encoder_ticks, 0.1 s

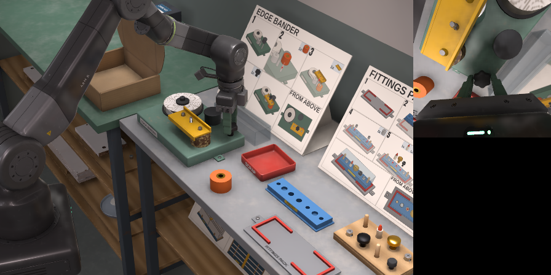R joints -30 60 62 0 59 -116, 639 256 66, 0 0 -100, 57 82 0, 40. Torso joints 478. Base. Camera 149 -1275 1095, 22 80 -55, 96 -28 -2
1709,2725,2749,2048,2718,734,40,478,0,0,2048

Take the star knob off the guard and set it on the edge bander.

1709,2728,2747,2048,2717,734,56,478,0,0,2048
